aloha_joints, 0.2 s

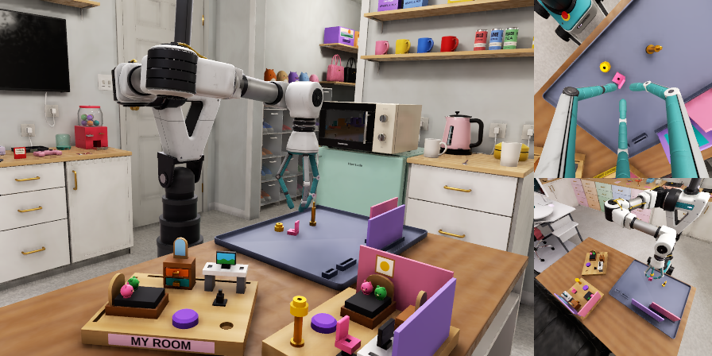R joints 101 24 -97 118 91 -84 74, 495 27 87, 0 -1 -100, 94 35 0, 29, tips 0 -21 200, 18 11 200, -19 10 199. Torso joints 267. Base. Camera 1124 -841 374, -64 74 -20, 75 66 3
[1.761, 0.417, -1.692, 2.060, 1.592, -1.466, 1.283, 0.17, 0.000, -0.021, 0.200, 0.018, 0.011, 0.200, -0.019, 0.010, 0.199, 0.267, 0.000, 0.000, 0.000]

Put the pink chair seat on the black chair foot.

[1.726, 0.420, -1.715, 2.060, 1.547, -1.441, 1.277, 0.17, 0.000, -0.021, 0.199, 0.017, 0.010, 0.199, -0.018, 0.010, 0.199, 0.267, 0.000, 0.000, 0.000]
